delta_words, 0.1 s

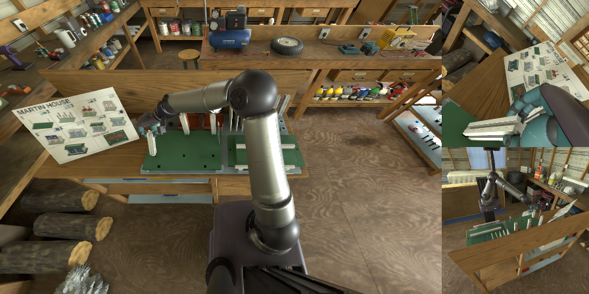R -334 544 439, -22 97 5, -98 -22 -2, 20, tips 15 29 124, 24 64 125, 6 63 126, -10 43 56, -21 40 55. Base. Head 0 56. Camera 724, 0 83 56, 100 0 0

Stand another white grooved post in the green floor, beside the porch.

R right 3 down 3 away 3 tipaway 0 close 15t502520494i499492497m499489495r500500500l500500499
